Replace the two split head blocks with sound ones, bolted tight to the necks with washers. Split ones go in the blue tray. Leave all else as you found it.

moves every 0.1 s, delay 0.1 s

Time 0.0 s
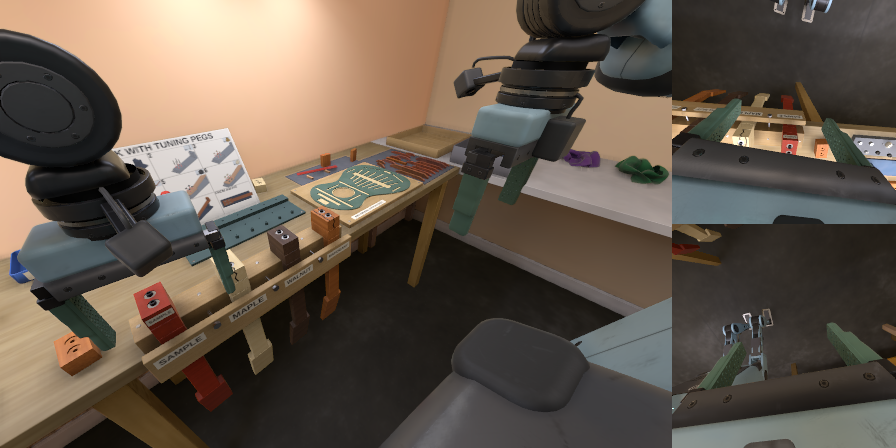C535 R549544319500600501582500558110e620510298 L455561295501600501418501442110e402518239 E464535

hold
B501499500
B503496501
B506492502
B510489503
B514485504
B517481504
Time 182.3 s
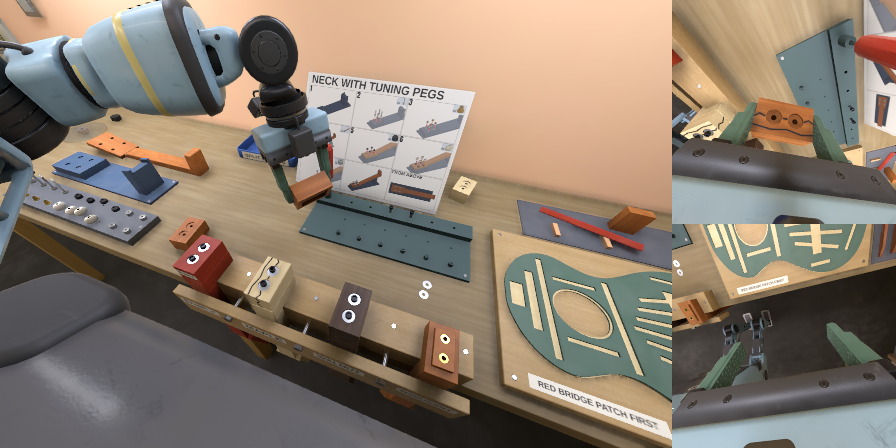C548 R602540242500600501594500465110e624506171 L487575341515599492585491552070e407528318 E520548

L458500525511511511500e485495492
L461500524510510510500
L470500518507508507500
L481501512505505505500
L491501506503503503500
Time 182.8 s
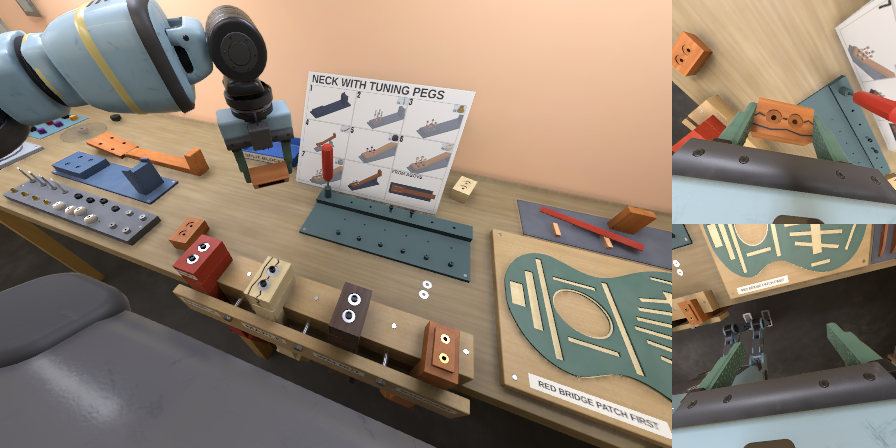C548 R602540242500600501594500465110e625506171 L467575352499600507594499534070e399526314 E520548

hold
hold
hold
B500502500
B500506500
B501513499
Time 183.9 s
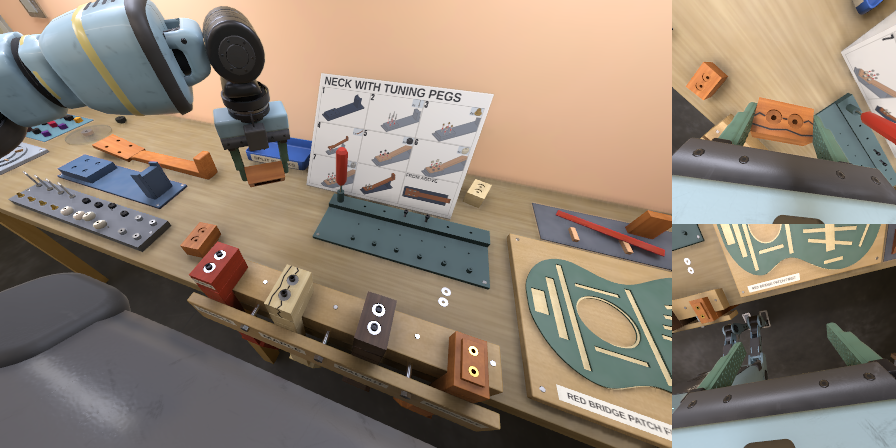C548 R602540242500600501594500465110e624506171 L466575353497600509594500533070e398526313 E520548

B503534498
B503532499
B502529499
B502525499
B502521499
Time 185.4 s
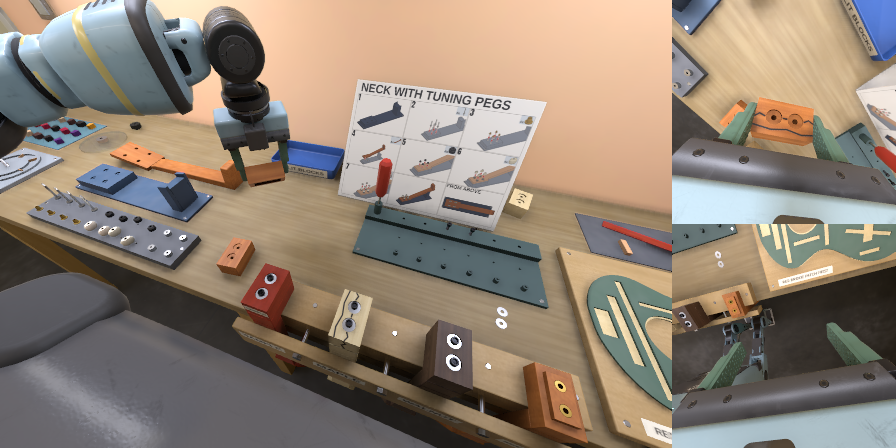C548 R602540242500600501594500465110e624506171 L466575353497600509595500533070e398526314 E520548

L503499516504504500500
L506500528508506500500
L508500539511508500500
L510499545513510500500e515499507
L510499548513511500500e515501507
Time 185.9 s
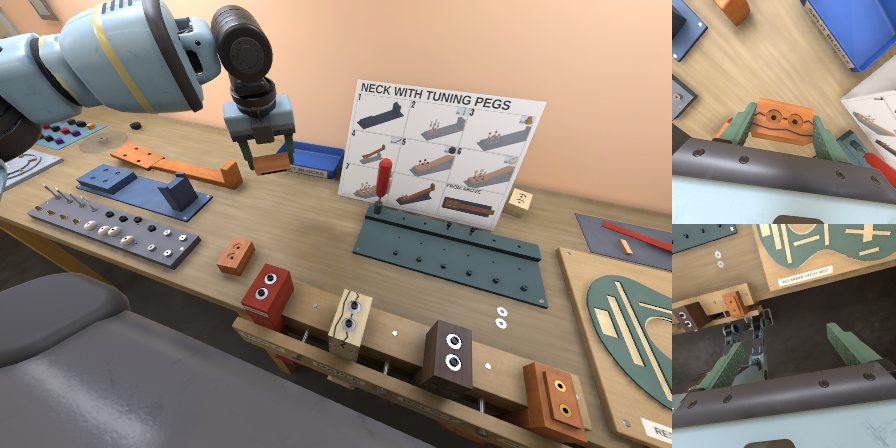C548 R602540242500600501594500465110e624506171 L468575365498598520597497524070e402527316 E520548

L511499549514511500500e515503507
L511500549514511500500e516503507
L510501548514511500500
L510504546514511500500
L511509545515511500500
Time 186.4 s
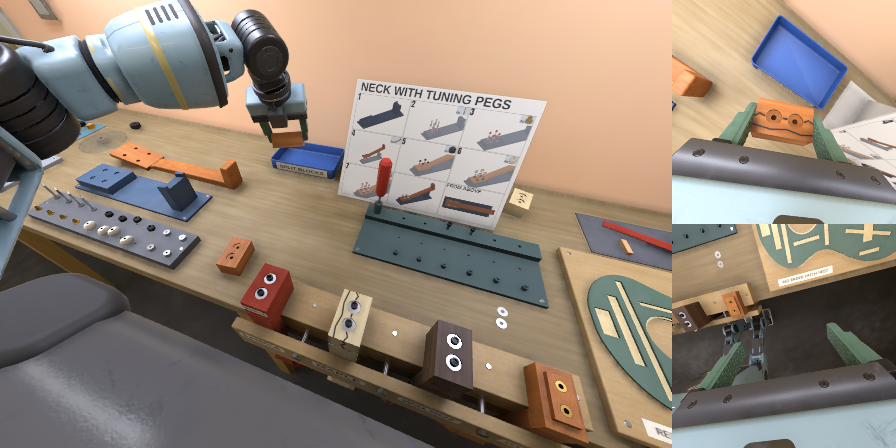C548 R602540242500600501594500465110e624505171 L474575391504590543600494503070e410528319 E520548

L511514544515512500500
L510519542514512500500e514515506
L509522540514511500500
L509523536514510500500
L508524532512509500500
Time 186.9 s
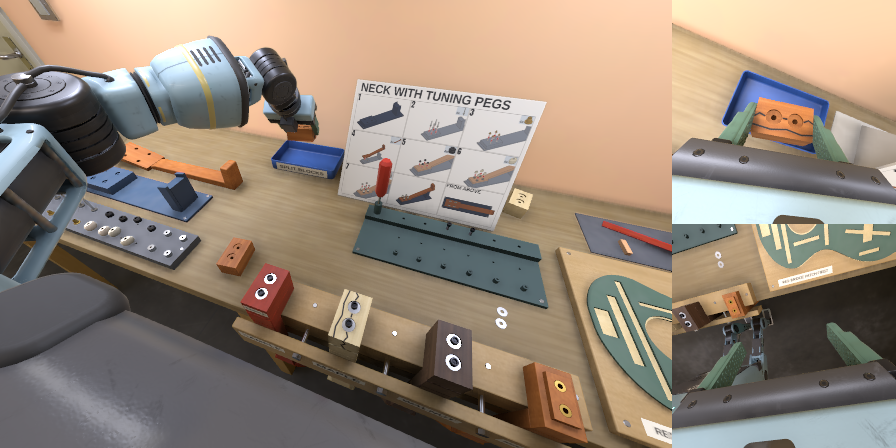C548 R602540242500600501594500465110e624506171 L479583414515577563598497481070e418537323 E520548

L506519522508507500500
L503514510
L501507503502501499500
hold
hold
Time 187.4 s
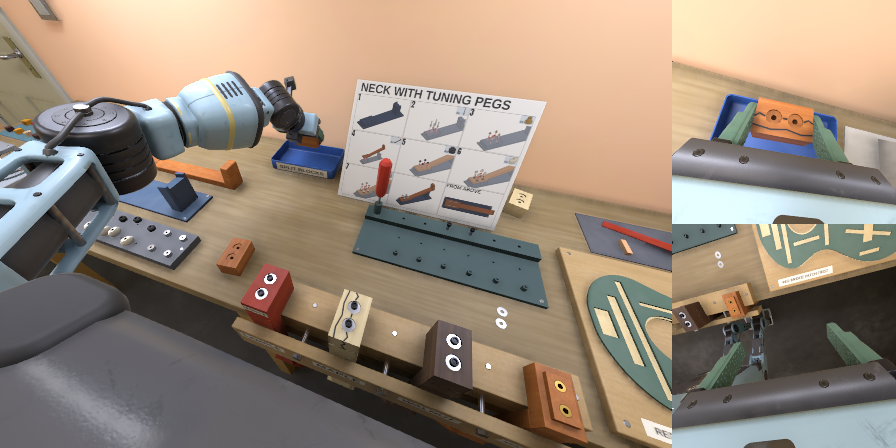C548 R602540242500600501594500465110e624506171 L482592423522568570596500471070e424544324 E520548

hold
L506505501
L512511502
L513523502
L509531502
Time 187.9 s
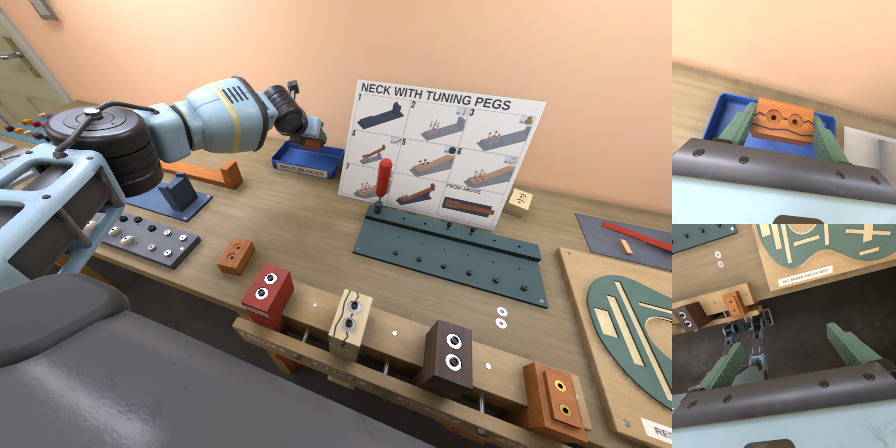C548 R602540242500600501594500465110e624506171 L485595424522568570596500470070e426546324 E520548

L505529501
L502518500500501500500
L500508500
hold
L499504499499500501500
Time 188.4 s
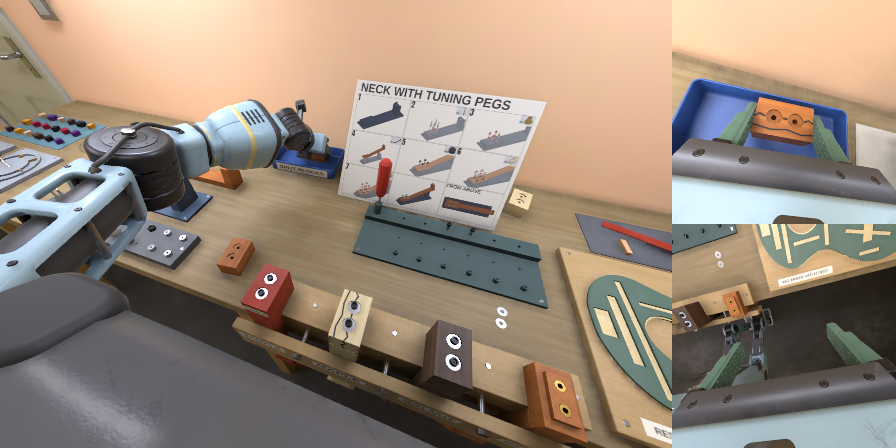C548 R602540242500600501594500465110e624506171 L487606425523567570595499470070e431552324 E520548

hold
L500504499499500501516
hold
hold
hold
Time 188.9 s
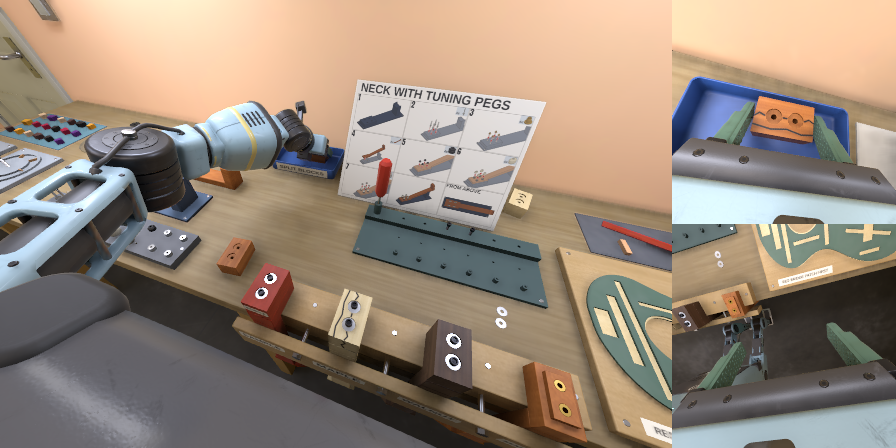C548 R602540242500600501594500465110e624506171 L487607424522568570595500470084e431553324 E520548

hold
hold
hold
hold
L500495500
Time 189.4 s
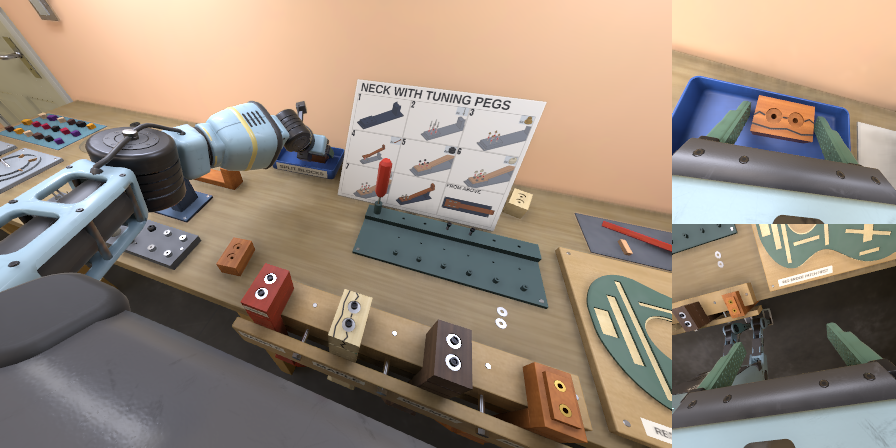C548 R602540242500600501594500465110e624506171 L487607424522568570595500470086e431552324 E520548

L500488500
L499478500e497484502
L499470498499500500500e494481501
L495464487496499501500e483477499
L490464475493499502500
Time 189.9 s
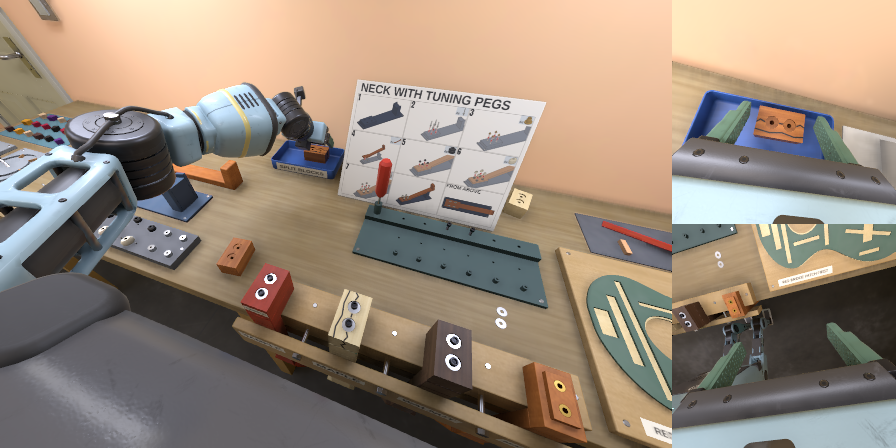C548 R602540242500600501594500465110e624506171 L487596423522569569595500470086e429547325 E520548

L486464466491499503500
L485467461489500503500
L484474456488500503500
L483480453488499503500e471480489
L481486451488499503500
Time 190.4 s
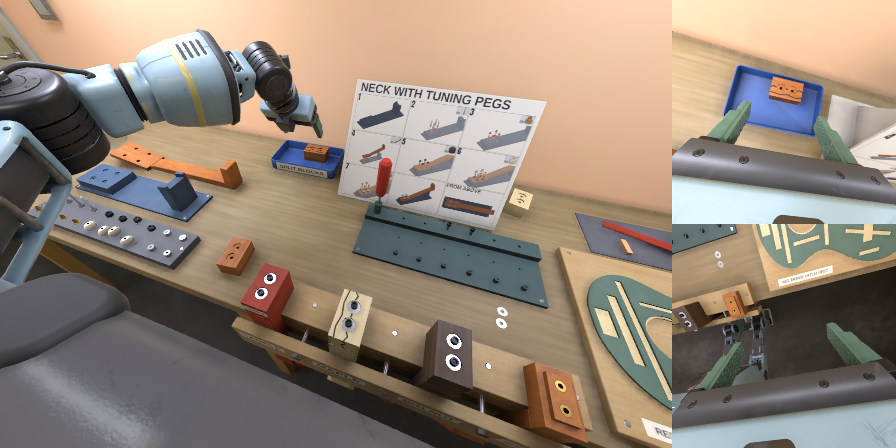C548 R602540242500600501594500465110e624505171 L479579403517581556596500471086e414534321 E520548

L480492449488499503500
L480498448488499503500
L480501448489499503500
L480501447488499504500e476496486
L480502447488499504500e476496485
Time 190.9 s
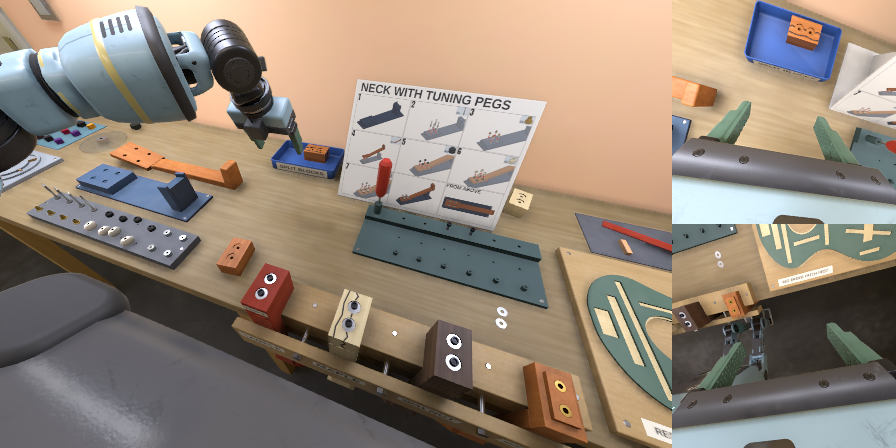C548 R602540242500600501594500465110e624506171 L468576376512591539596499473086e398530314 E520548

L481502447488499503500e477499485
L481504448488499503500e478501485
L480510448488499503500e479504485
L481515449488499503500e480505485
L482521451488499503500
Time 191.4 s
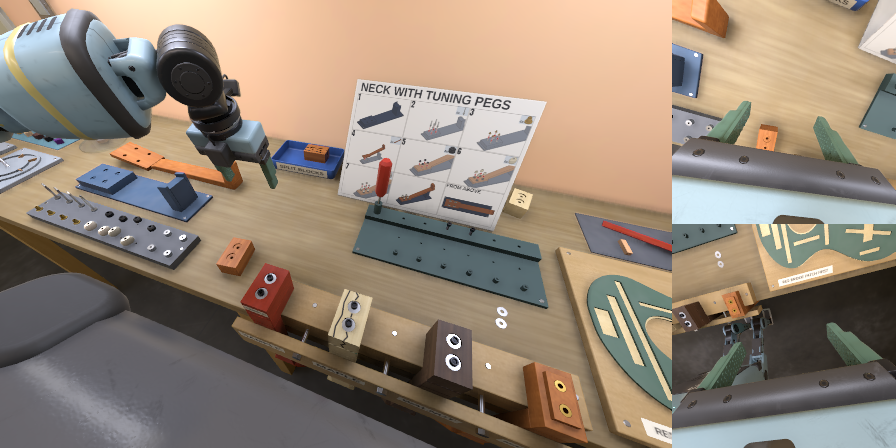C548 R602540242500600501594500465110e624506171 L458579348506598519597499475086e385530306 E520548

L483526454488499503500
L484530459489499503500
L487530466491500503500
L492525479494500502500
L497518491
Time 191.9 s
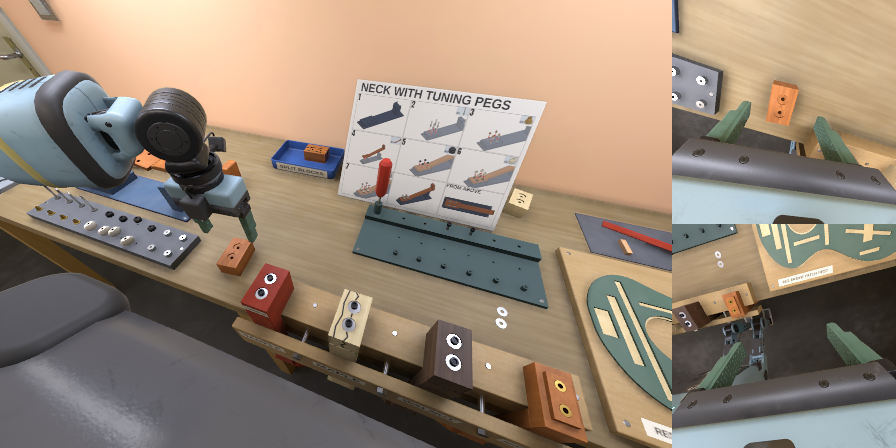C548 R602540242500600501594500465110e624506171 L450593326500600501597500476086e377535299 E520548

L500510498
L500503500
hold
hold
L500506501500500500479
L499512501
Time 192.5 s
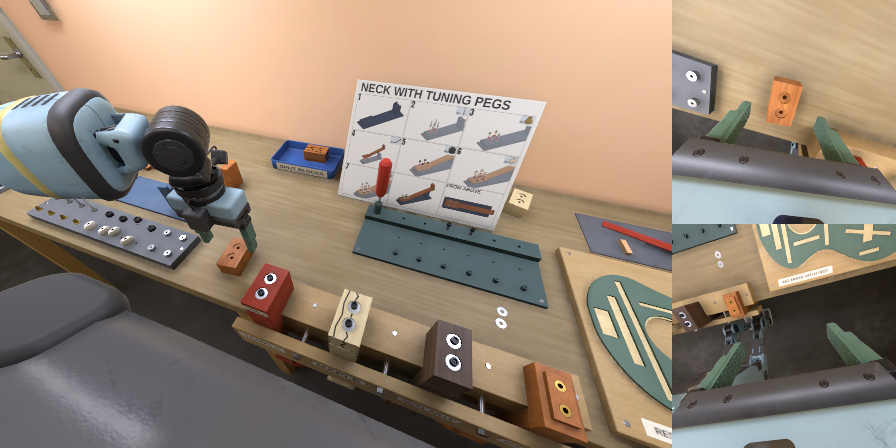C548 R602540242500600501594500465110e624506171 L449597325500600500597500476086e376537299 E520548

L499521501
L499526500e502505502
L500523500e502503502
L500515500
L500508500
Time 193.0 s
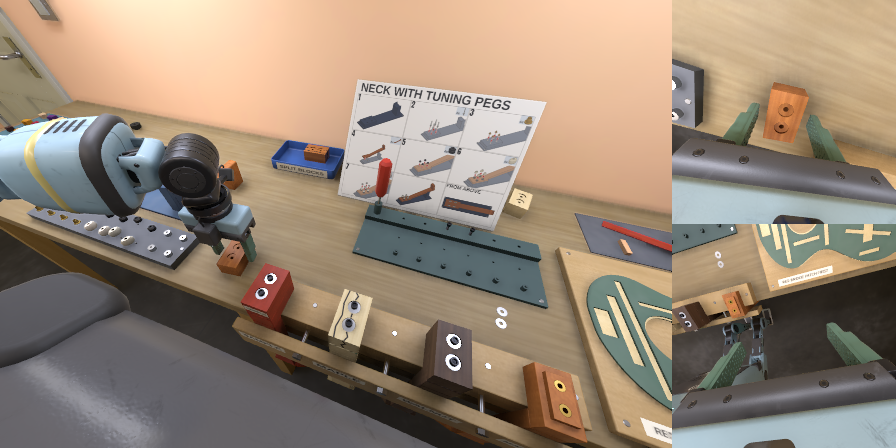C548 R602540242500600501594500465110e625506171 L449607326500600500597500476065e377540300 E520548

L500503500
L500500500
hold
L500500500500499500460
L500500500500499500460
L500500500500500500460
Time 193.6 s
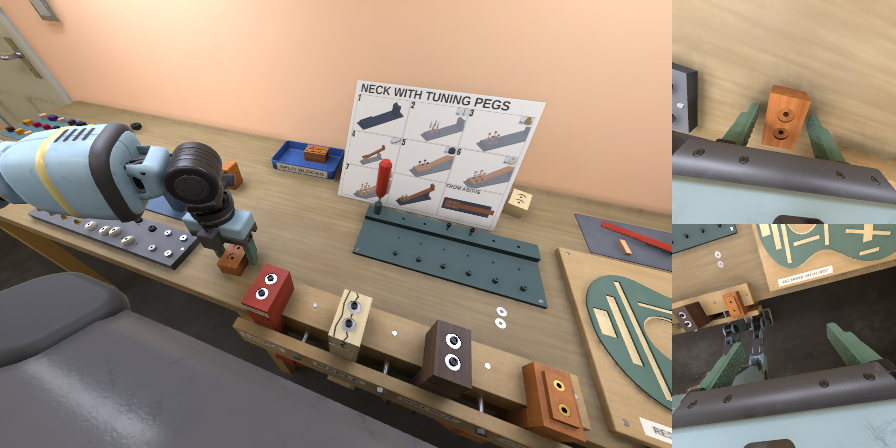C548 R602540242500600501594500465110e625506171 L449610326500600500597500477063e377541300 E520548

L500499500500501500460
L500499500500500500490
L500500500500500500490
L500500500500500500490
hold
hold
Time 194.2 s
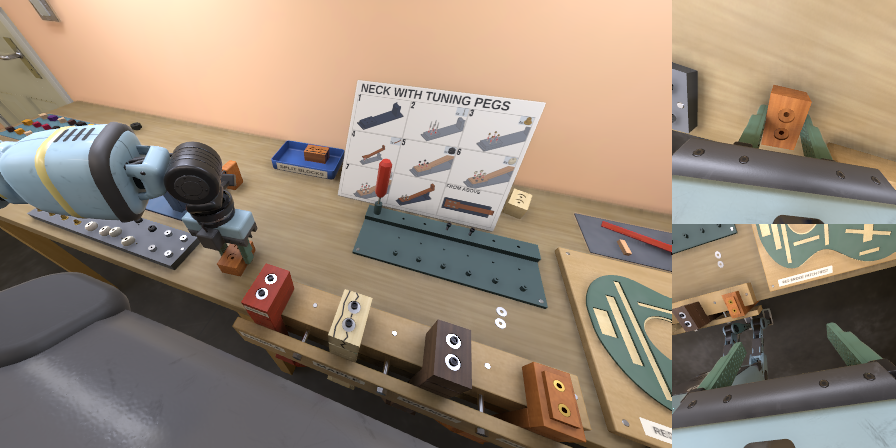C548 R602540242500600501594500465110e625506171 L449610326500600500597500477042e377541300 E520548

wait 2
L500493500
L502485499
L509473495
L516465490500501500500
L522460486
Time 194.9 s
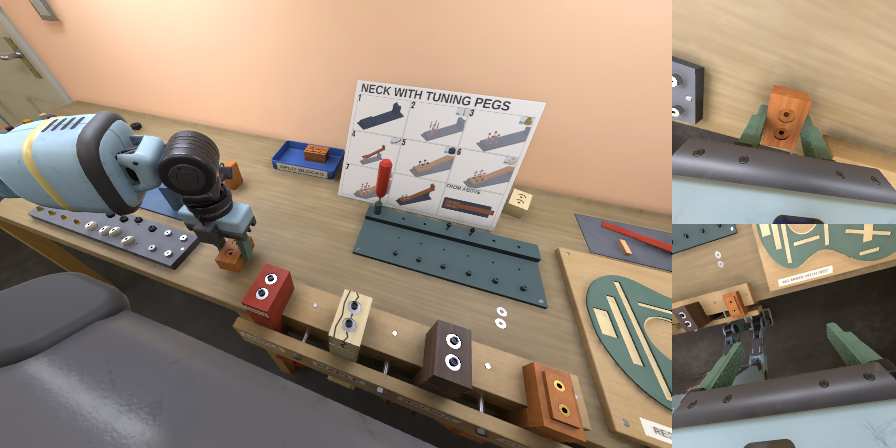C548 R602540242500600501594500465110e625506171 L451603325500600500597500477042e378539300 E520548

Re499500500 L526459484500502500500e518479513
L528461483e523477515
L530463482499502500500e525476515
L534468479
L538476477500501500500
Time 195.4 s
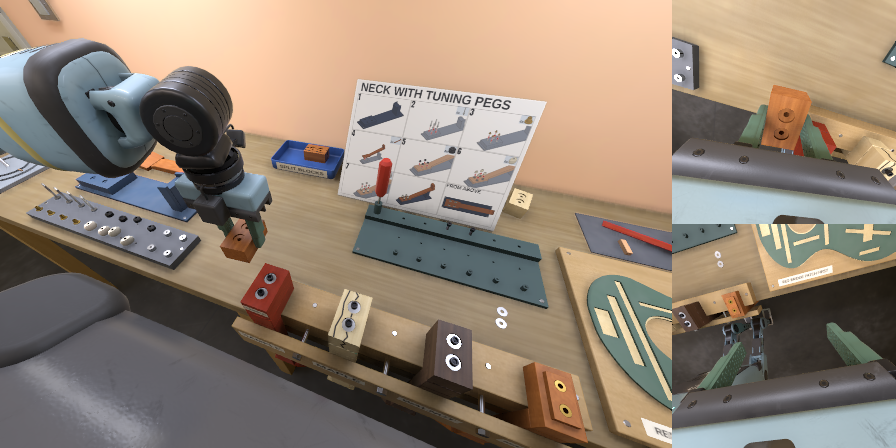C548 R602540242500600501594500465110e624505171 L464581316500600500597500474042e387528307 E520548

L541486475500502500500
L543493473e546482517
L544498473500501500500e549482515
L544499473500501500500e551486513
L544499473500502499500e552488509
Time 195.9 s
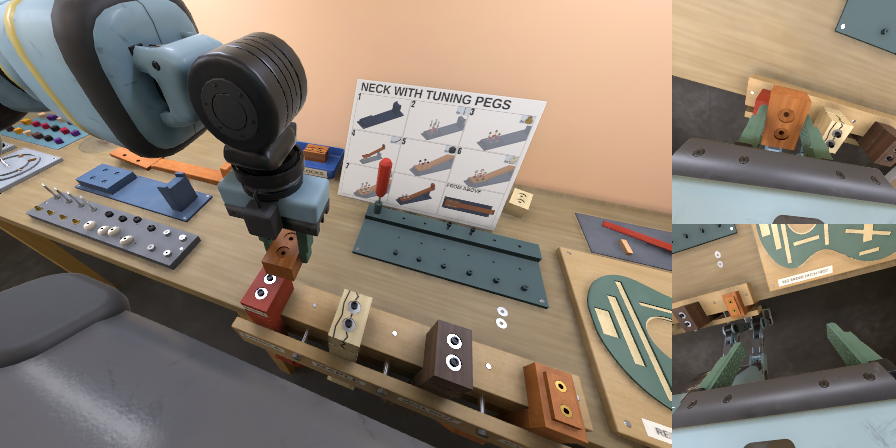C548 R602540242500600501594500465110e624505171 L487574302499600500596501472042e411517316 E520548

L544500473e554490505
L544500473500501499500e554490501
L544500473500502499500e554493498
L542499474e550494495
L539499475500501500500e548495492
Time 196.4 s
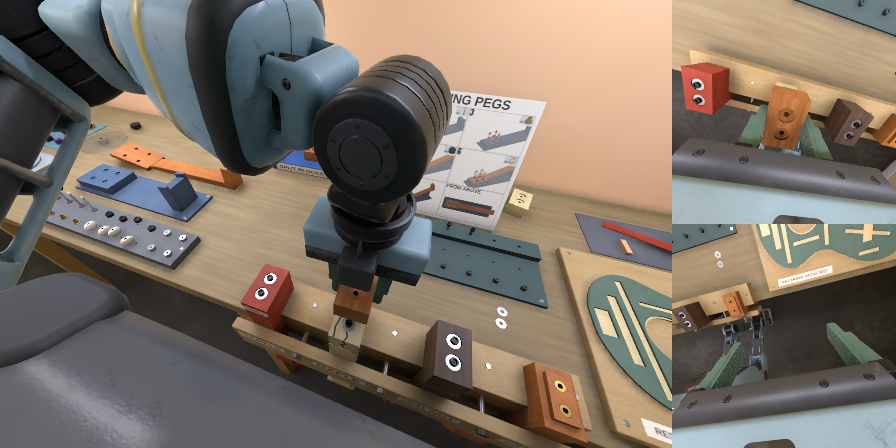C548 R602540242500600501594500465110e624505171 L511574287500600500595500469042e440511318 E520548

L529500481500501500500e536497492
L518501489e521500495
L508501495e508500498
hold
hold
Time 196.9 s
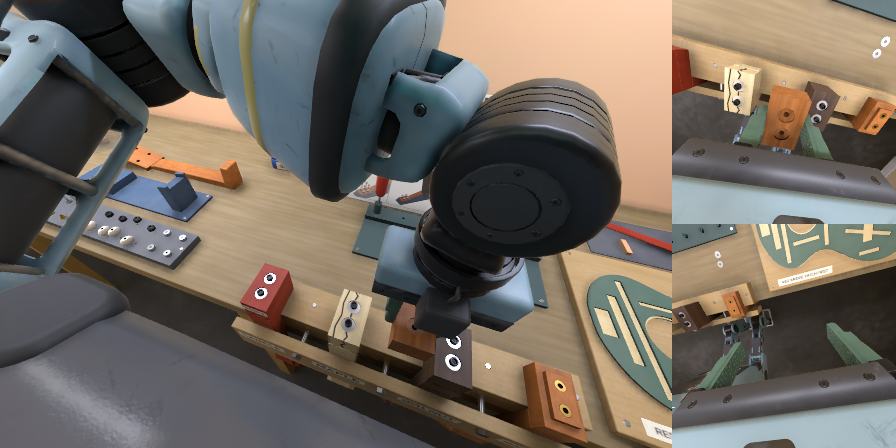C548 R602540242500600501594500465110e624505171 L524574278500600500595500467042e457510315 E520548

hold
hold
B500496500
B499490500
B499483501
L503499499 B498477501
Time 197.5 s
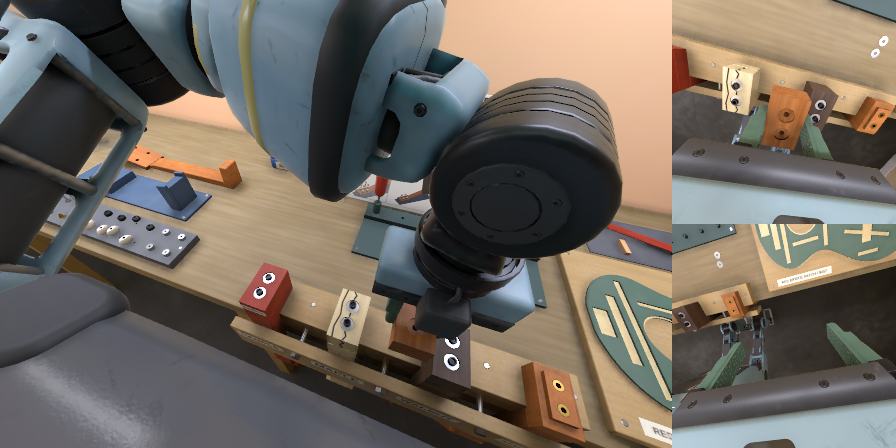C548 R602539242501600501594500465110e625505170 L524574277500600500595500467042e458510315 E520548

B498472501
B498469500
B498467501
B497466501
B497467501
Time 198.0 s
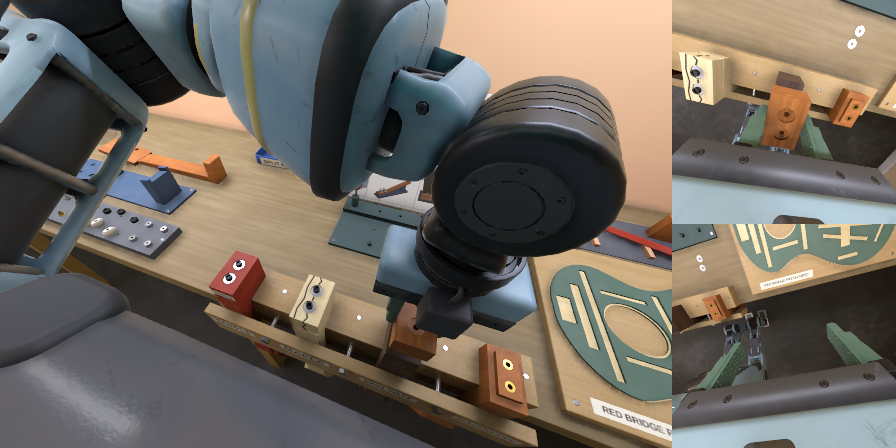C548 R602540242500600501594500465110e624505171 L524574278500600500595500468042e457510315 E520548

B498470501
L499500500 B498473501
B499478500
B499484500
B499491500
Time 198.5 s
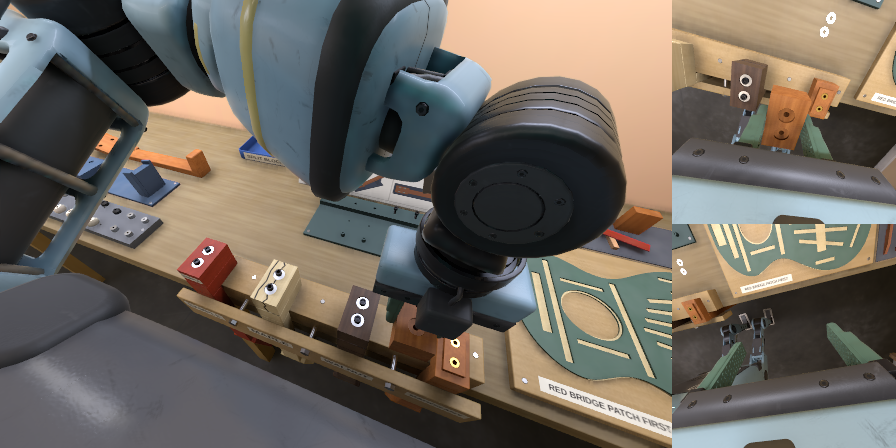C548 R602540242500600501594500465110e624505171 L524574278500600500595500468042e457510315 E520548

hold
hold
hold
hold
hold
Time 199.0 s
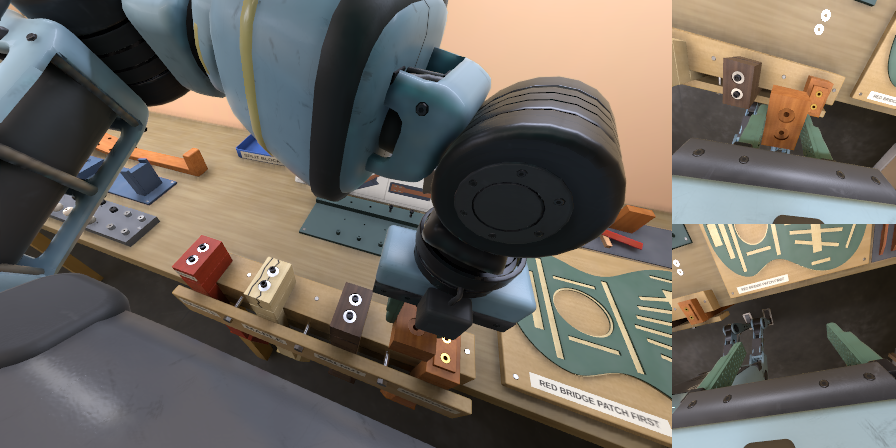C548 R602540242500600501594500465110e624505171 L524574278500600500595500468042e457510315 E520548

hold
hold
L505500497
L511500493
L521501487500501500500
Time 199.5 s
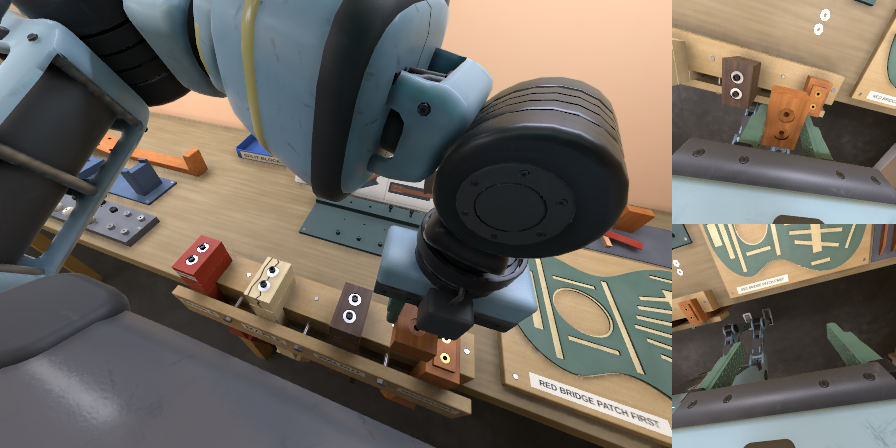C548 R602540242500600501594500465110e624505171 L525574277500600500595500468042e458510315 E520548

L528504483
L525514485500501500500e528505491
L517523489e521508494
L509522495e512509498
L502515499
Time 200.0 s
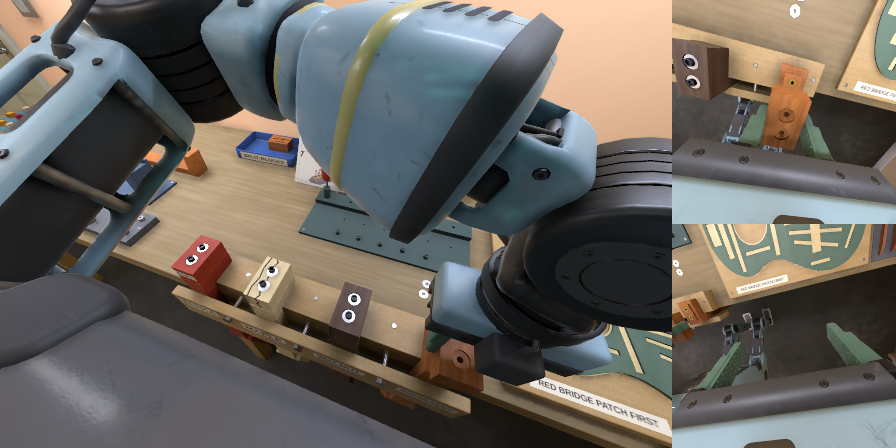C548 R602540242500600501594500465110e624505171 L536580270499600500594501466042e471512311 E520548

L500507500
hold
hold
hold
L501501505500501500500
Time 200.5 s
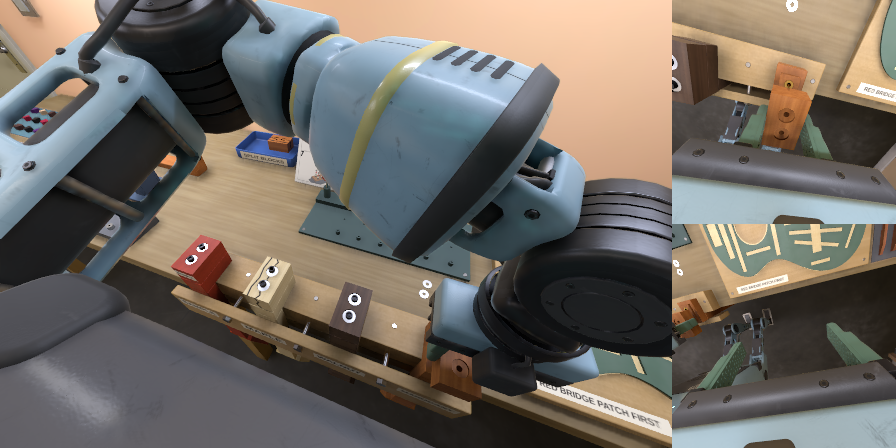C548 R602539242500600501594500465110e624505171 L537584270500600500594500466042e473514311 E520548

L503504510
L504505513
L503505512
L502505507
L501505502
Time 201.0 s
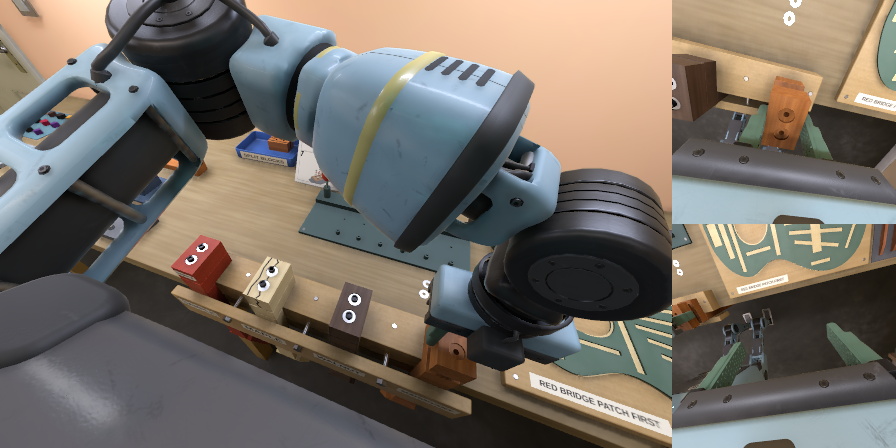C548 R602539242500600501594500465110e624505171 L539586275500600500594500465042e472516312 E520548

L500505500
L500506500
L500506500
L500505500
hold
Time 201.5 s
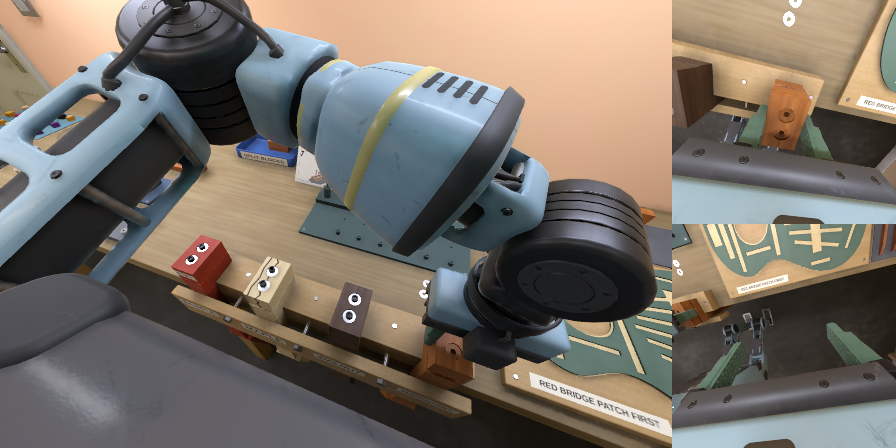C548 R602539242500600501594500465110e624505171 L539588275500600500594500465042e473518312 E520548

L500505499500500501500
hold
hold
L500499499
L500494499e500494498
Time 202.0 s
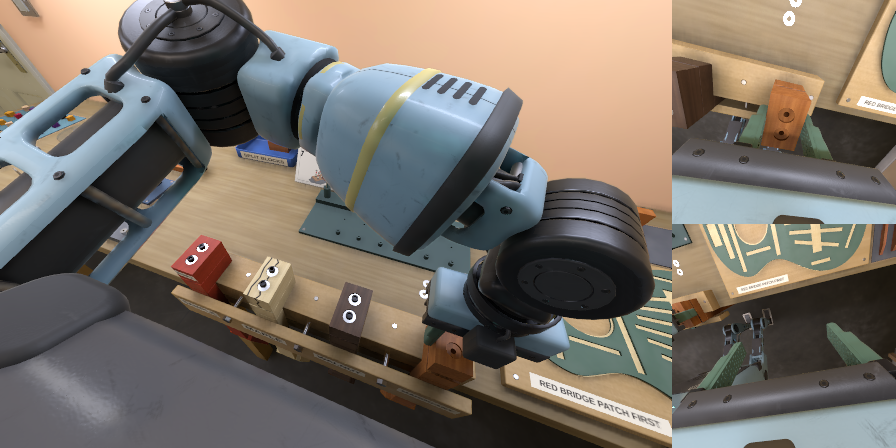C548 R602539242500600501594500465110e624505171 L539588275500600499594500465042e473519313 E520548

L500493499e498491498
Le500497499
L500500500
L500501500
L500504500
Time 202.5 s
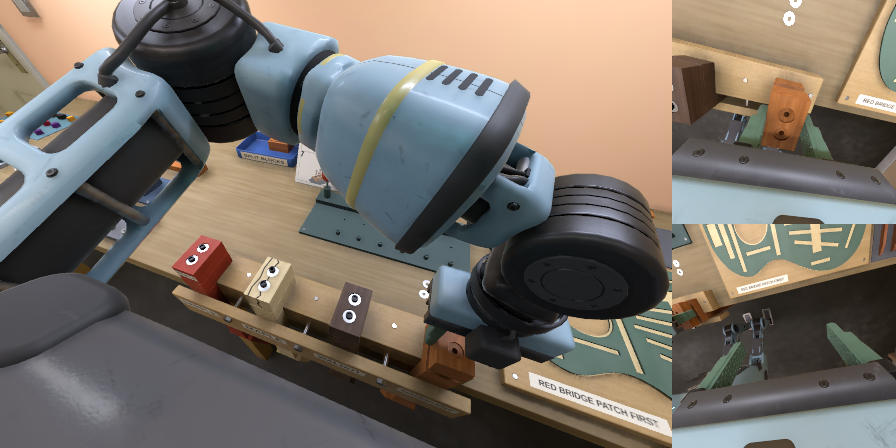C548 R602540242500600501594500465110e624505171 L539587275499600500594501465042e473517312 E520548

L500505500
L500505500
L500505500
hold
L500505500
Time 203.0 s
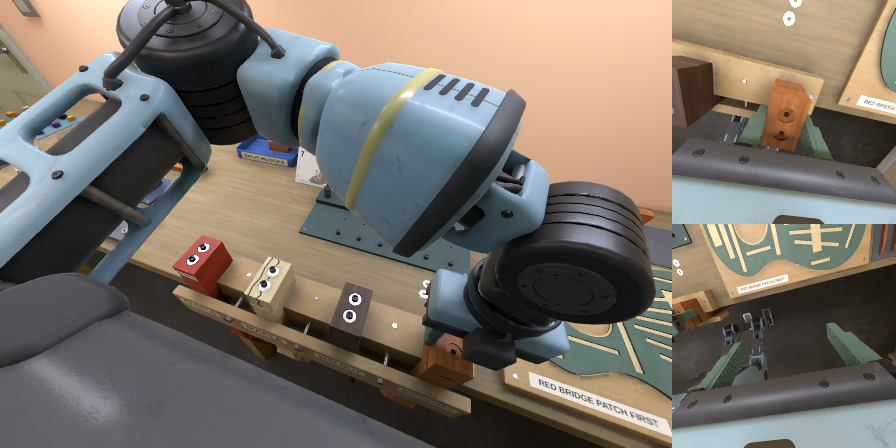C548 R602540242500600501594500465110e624505171 L539589275500600500594500466042e473518313 E520548

hold
hold
L500500500
L500495500
L500494501
hold
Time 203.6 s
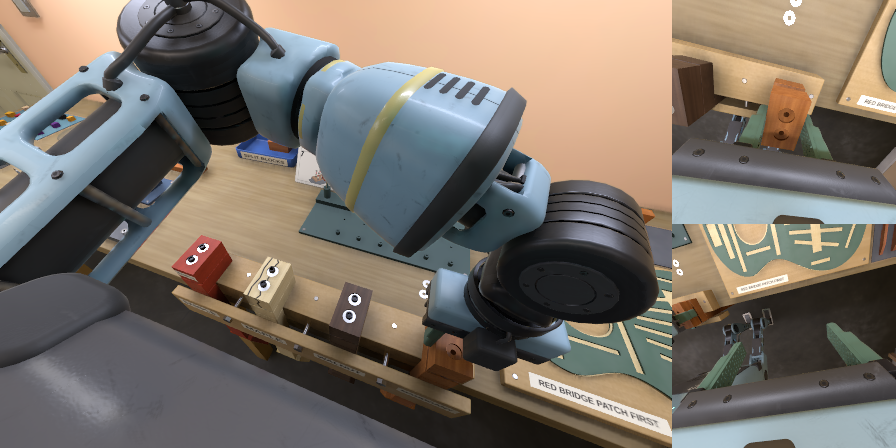C548 R602540242500600501594500465110e624505171 L539588275499600500594501465042e473518312 E520548

L500500500
L500502500
L500504500
L500504500
L500505500
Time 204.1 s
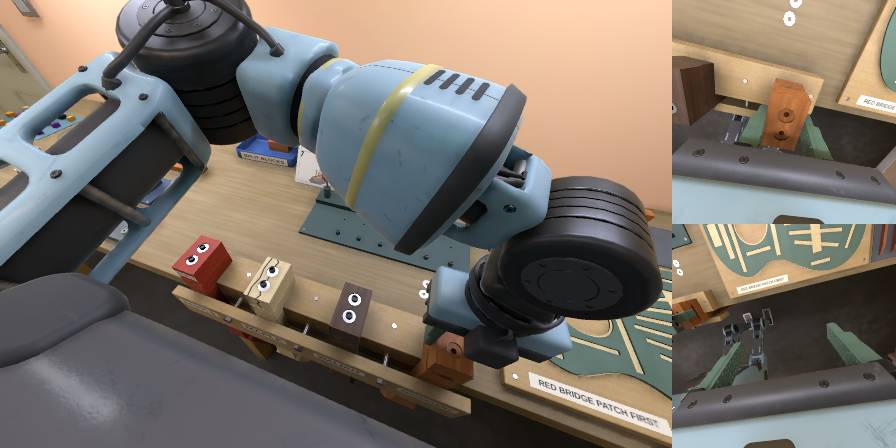C548 R602540242500600501594500465110e624505171 L539588275499600500594501465042e473518312 E520548

L500505500
hold
hold
hold
L500500500500500500512
hold
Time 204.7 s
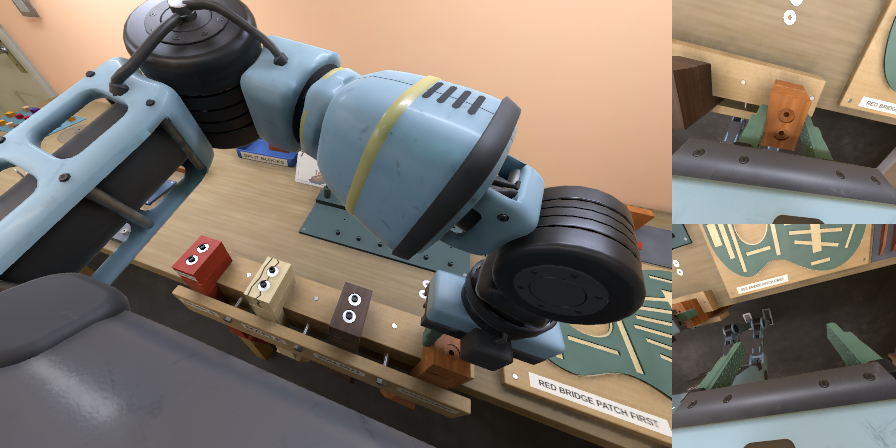C548 R602540242500600501594500465110e624505171 L539590275499600500594501465042e473519313 E520548

hold
hold
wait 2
L500497500
L500492500e499493498
L500484500e497488497
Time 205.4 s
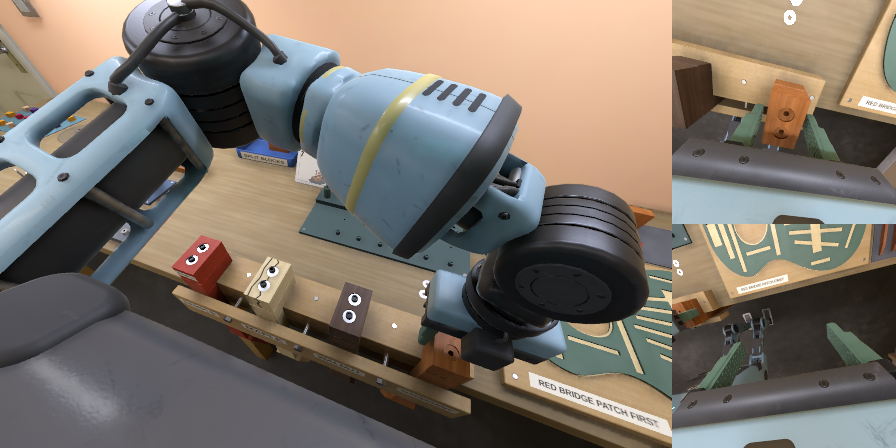C548 R602540242500600501594500465110e624505171 L539589275499600500594501465054e473519313 E520548

L501477502
L503476514
L505479528
L507489539
L509498544500501500500e493505505
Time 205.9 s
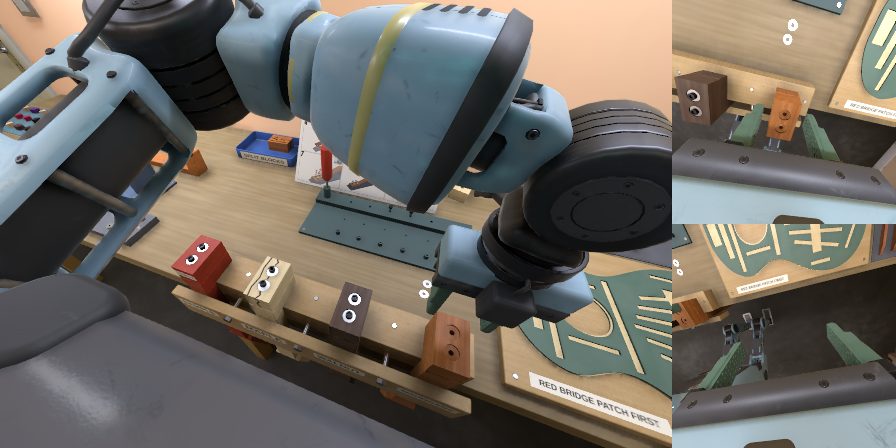C548 R602539242500600501594500465110e624505171 L540577283499600500594500465054e470514312 E520548

L509509545
L508518540
L506531529
L504540518e502521505
L502543509e503520503
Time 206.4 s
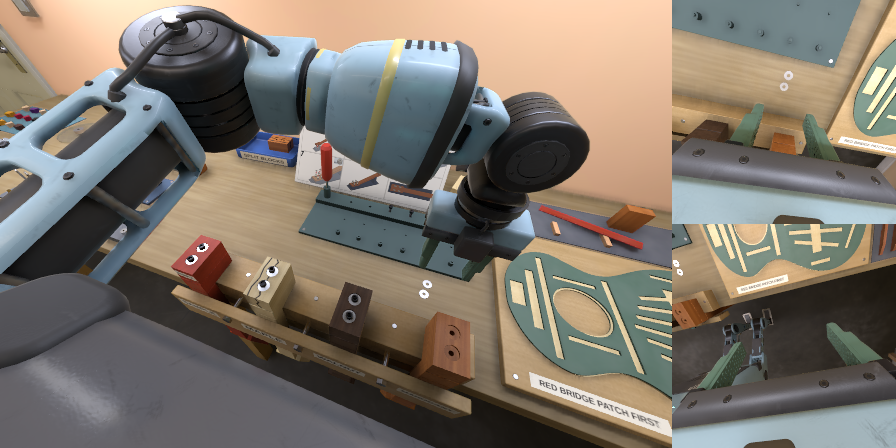C548 R602540242500600501594500465110e624505171 L544587303499600500594501465054e469522315 E520548

L500539502e503520503
L500529499e502515502
L500518499e501509501
L500507500e501503500
L500503500
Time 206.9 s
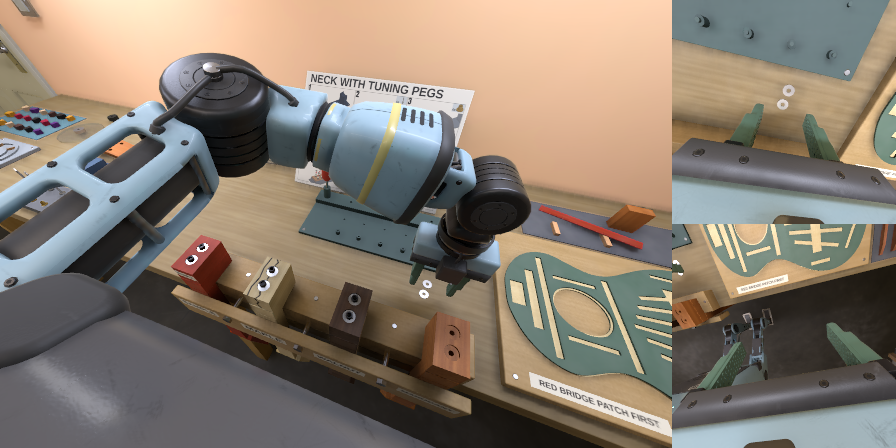C548 R602540242500600501594500465110e624505171 L545603305499600500594500465054e470531317 E520548

hold
hold
L499503500500503500474
L499507501500505499500
L499513501500508500500
